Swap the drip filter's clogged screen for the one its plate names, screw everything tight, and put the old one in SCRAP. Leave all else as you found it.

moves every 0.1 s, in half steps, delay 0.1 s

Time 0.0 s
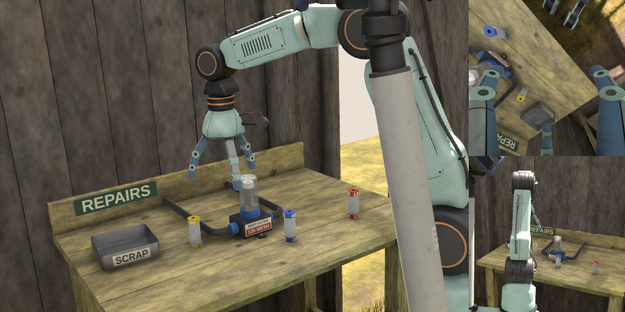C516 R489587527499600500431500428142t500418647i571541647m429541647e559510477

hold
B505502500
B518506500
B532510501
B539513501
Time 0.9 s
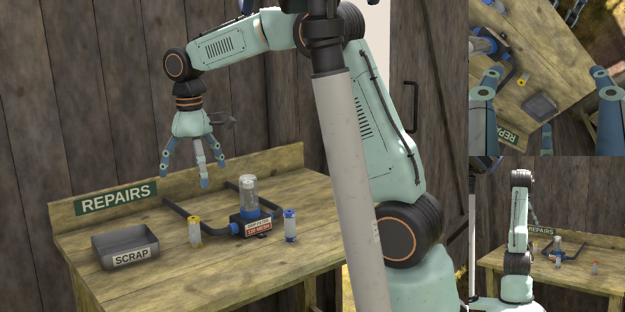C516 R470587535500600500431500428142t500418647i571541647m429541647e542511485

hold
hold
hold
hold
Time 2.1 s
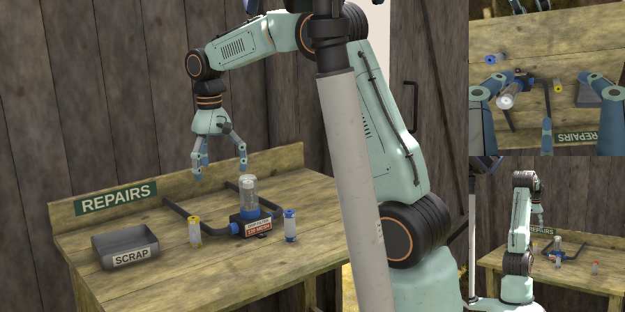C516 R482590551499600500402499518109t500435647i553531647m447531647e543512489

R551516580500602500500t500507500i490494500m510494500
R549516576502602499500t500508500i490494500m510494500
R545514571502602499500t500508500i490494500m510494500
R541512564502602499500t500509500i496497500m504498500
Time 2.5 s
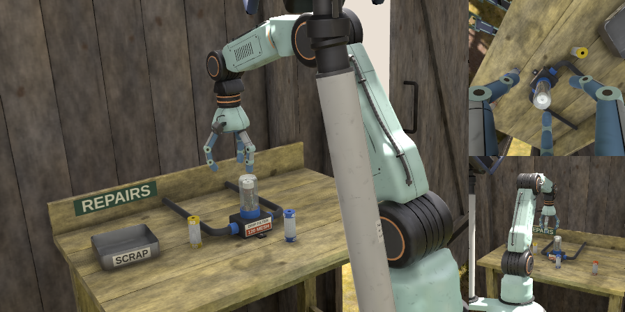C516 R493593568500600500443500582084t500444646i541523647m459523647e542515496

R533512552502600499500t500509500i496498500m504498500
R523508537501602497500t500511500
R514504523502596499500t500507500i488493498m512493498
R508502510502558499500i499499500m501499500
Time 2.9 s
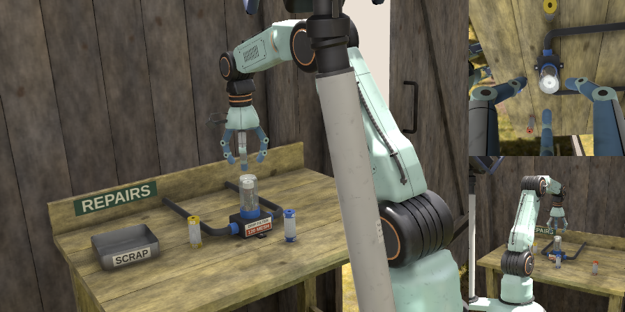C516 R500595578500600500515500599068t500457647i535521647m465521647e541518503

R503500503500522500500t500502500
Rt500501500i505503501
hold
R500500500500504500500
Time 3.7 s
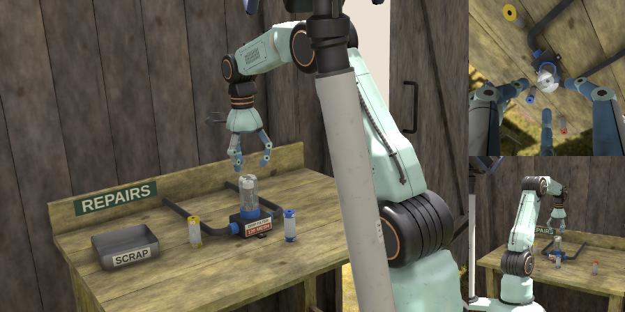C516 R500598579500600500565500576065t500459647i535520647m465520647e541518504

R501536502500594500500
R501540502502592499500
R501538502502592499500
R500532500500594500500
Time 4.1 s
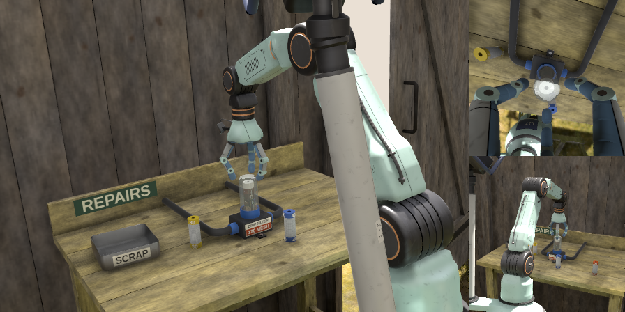C516 R500606580500600500599500517066t500459647i535520647m465520647e540519506

R500526500500592500500
R500522500502592499500t500506500i495497500m505497500
R500516500502592499500t500512500i489494500m510494500
R500510500500586500500t500512500i489494500m510494500
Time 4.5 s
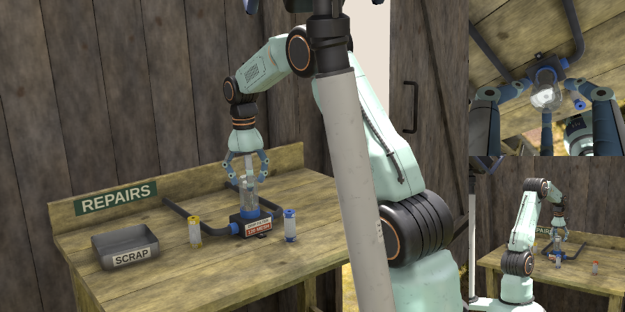C516 R500611580500600500586500449059t500462647i533519647m468519647e540521507

R500506500500554500500t500503499i496498499m504498499
R500502500500518500500t500511496i486492494m514491494
R502502499t500521491i474486486m526483486
Rt500528487i467483480m532479480
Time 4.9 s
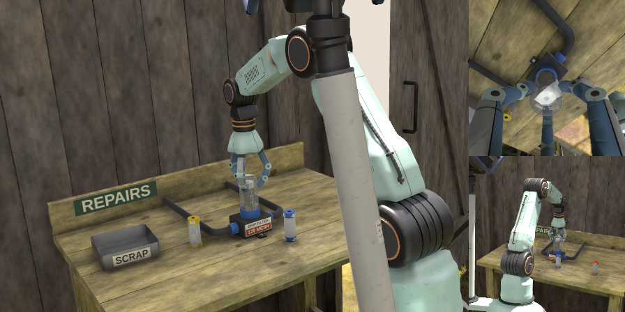C516 R500612580500600500565500424045t500469646i526514646m474516646e539521507

R500500500500492500500i468484482
R500500500500454500500m530479481
R498498501500414500500t500526488
R497498499500394500500i473481483m534484481
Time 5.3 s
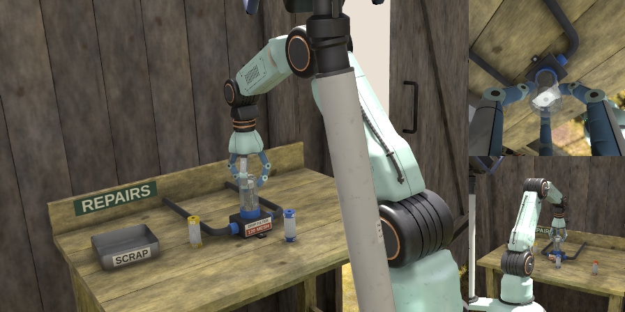C516 R501612580500600500581500441043t500470645i520517645m470511646e539521507

R496498495500386500500i479476484m539489481
R496498493500384500500i481475485m540491481
R498498494500384500500i478476484m539488480
R499498498498386501500i472479482m534484481
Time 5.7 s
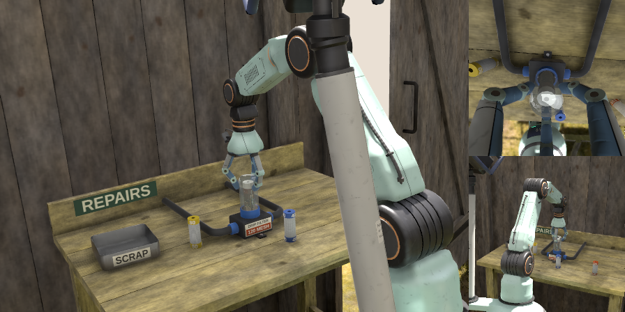C516 R500612580500600501598500519043t500470645i525515646m475515646e539521507

R498498501498386501500i469481481m531482481
R498500501500388500500
R500500500500390500500
R500498500498390501500
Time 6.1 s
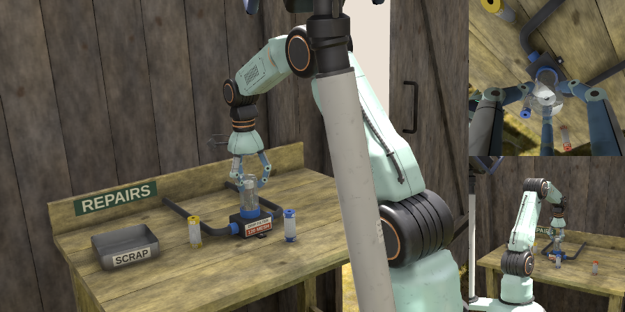C516 R500612580500600501551499586043t500470645i526514646m475515646e539521507

R500498500498388501500m530481481
R500500500498388501500
R500500500500390500500
R499498498499390498500
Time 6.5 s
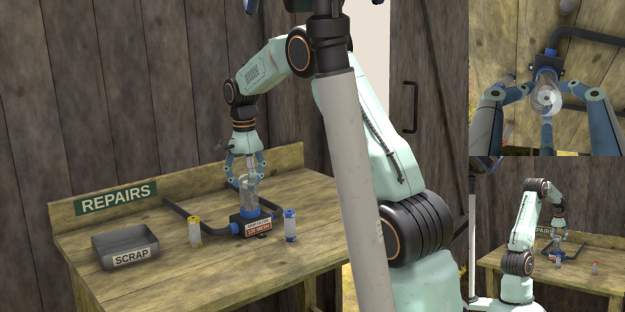C516 R500612580499600500470499595043t500470645i526514646m475515646e539521507

R499498498499390498500
R500500500498388501500
R500498500498388501500
R500498500499390498500
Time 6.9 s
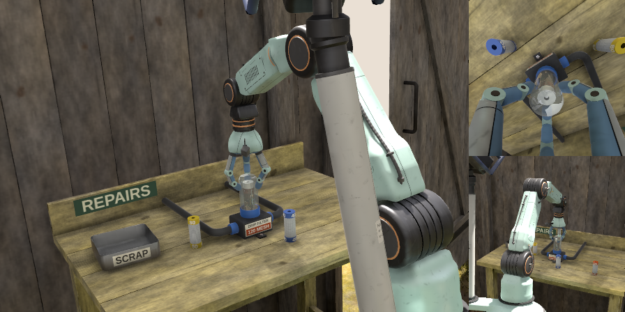C516 R500612580499600500409499542043t500470645i526514646m475515646e539521507

R500500500499388498500
R502498499500388500500
R502498499500390500500
R500500500500390500500
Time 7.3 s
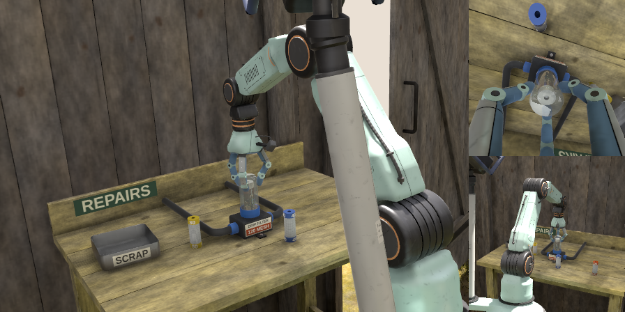C516 R500612580499600500408500461043t500470645i526514646m475515646e539521507

R500498500500390500500
R500498500500388500500
R501500502499388498500t500520492i476485488m524485488
R501498502500390500500t500507498i491495497m509495497
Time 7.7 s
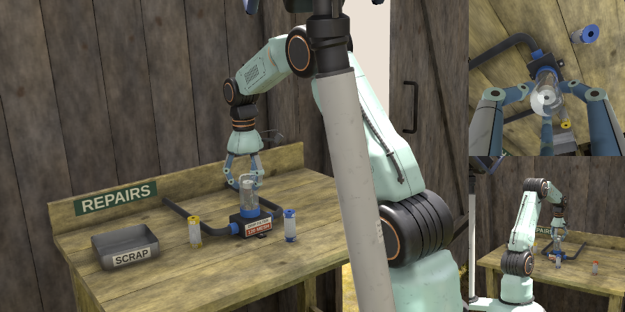C516 R500612579500600500466500406043t500470645i526514646m475515646e540521507

R500500500500396500500t500499500i501500500m499500500
R500500500500436500500t500497500i502501500m498501500
R500500500500490500500t500495500i504501500m497502500
R500500500500546500500t500492500i507503500m493504500
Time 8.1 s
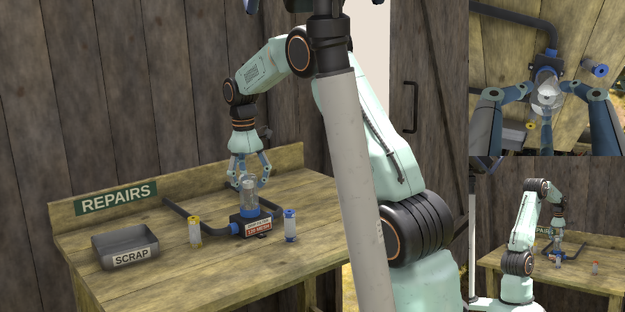C516 R500611579500600500524500403049t500467646i528516646m472516646e539521507

R500500500500588500500t500495500i506503500m494504500
R500500500502606499500
R500500500502612499500t500500501
R500500500500610500500
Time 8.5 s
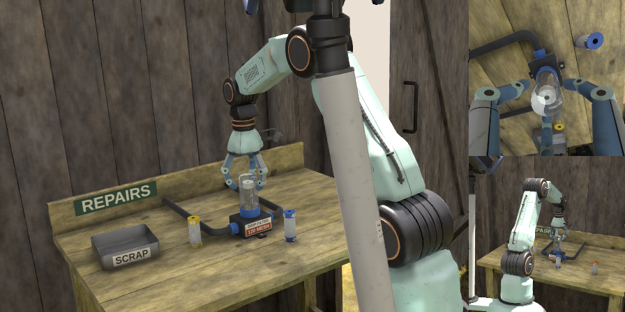C516 R500611580500600501460500409062t500461646i534519646m466520646e539521507

R500500500500608500500
R500500500500610500500
R500500500500612500500
R500500500500608500500
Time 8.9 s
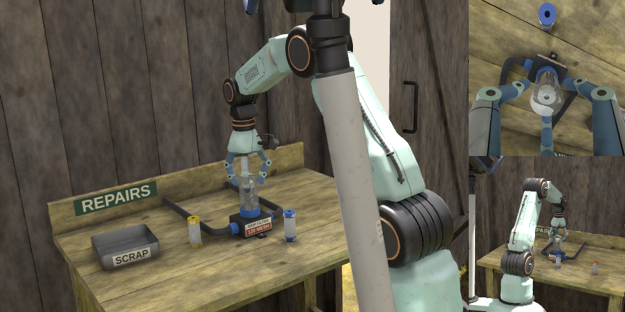C516 R500611580500600500405500468062t500461647i534519646m466520646e539521507

R500500500500608500500
R500500500500612500500
R500500500500610500500
R500500500500608500500
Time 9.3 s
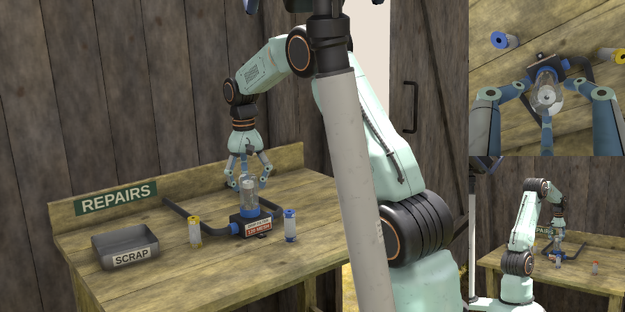C516 R500611580500600500413499549062t500461647i534519646m466520646e540521507

R500500500500608500500
R500500500499610498500
R500500500499610498500
R500502500502610499500
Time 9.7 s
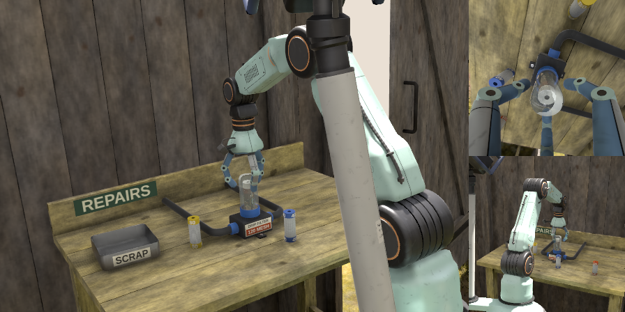C516 R500611579500600500476500597062t500461647i534519646m466520646e539521507

R500500500502610499500
R500500500500610500500
R500500500500610500500
R500500500502612499500
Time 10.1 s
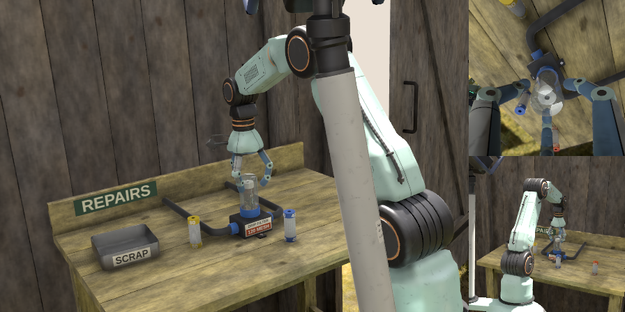C516 R500612580500600500555500583062t500461647i534519646m466520646e539521507

R500500500502612499500
R500500500502610499500
R500500500500610500500
R500500500500610500500
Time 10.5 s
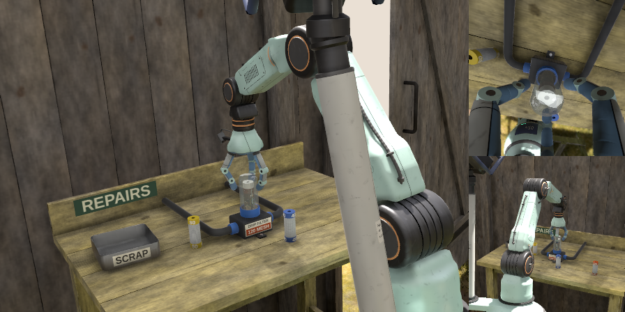C516 R500612580500600500599500515062t500461647i534519646m466520646e539521507

R500500500502612499500t500506500i495498501m505497501
R500500500502610499500t500512500i490495501m510494501
R500500500500602500500t500511500i490494500m510494500
R500500500500564500500t500502500i495497500m505497500
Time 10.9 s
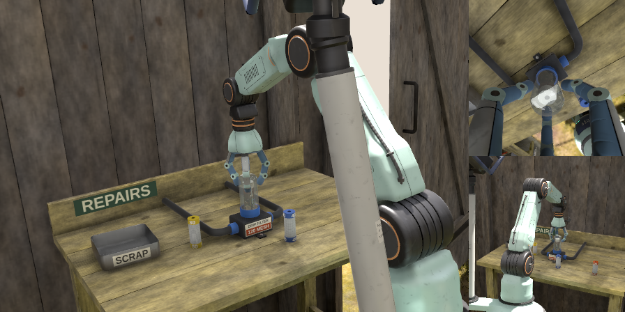C516 R500611580500600500578500438049t500469647i528516647m472516647e539521507

Rt500506497i492497497m507496497
Rt500517493i479489491m519488491
R500500500500500500500t500527488i469483482m530482482
Rt500529486i465481479m533480479
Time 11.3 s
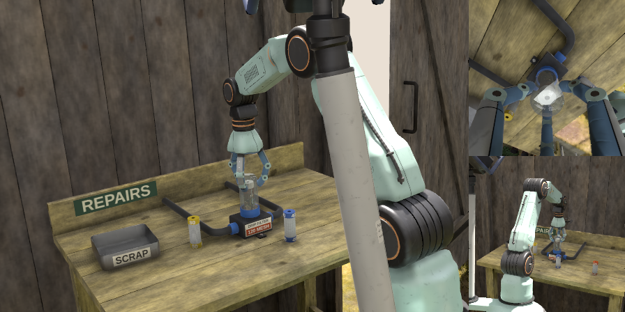C516 R500612580500600500565500424044t500470646i527515647m474515646e539521507

R502498499500492500500t500527488i468482481m531481481
R502498499500454500500t500524490i471484485m528483485
R502498499500412500500t500521491i474485487m526485487
R502498499500392500500t500520492i476486488m524486488
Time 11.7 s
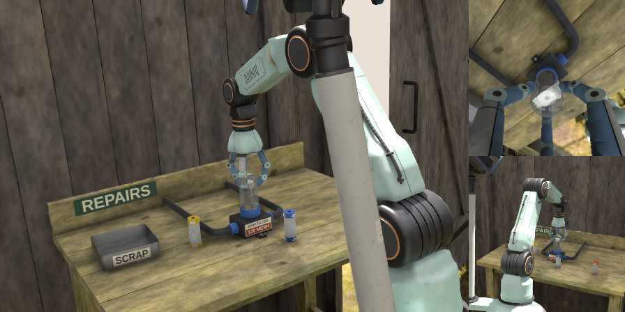C516 R500612580500600500581500441044t500471646i526515646m474515646e539521507

R502498499498390501500t500519493i477487489m523487489
R502498499498388501500t500518493i478487490m522487490
R502498499500388500500i479488490m521488490
R500496500500390500500t500518494i480488491
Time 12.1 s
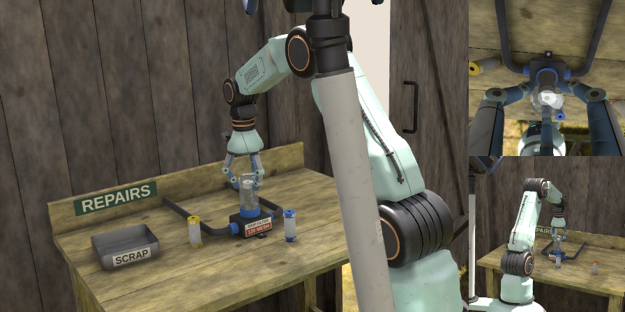C516 R500612580500600500598500520044t500470646i526515646m474515646e539521507

R500496500500390500500t500517494m521488491
R502496499500388500500
R502496499500388500500m520489491
R500496500498388501500
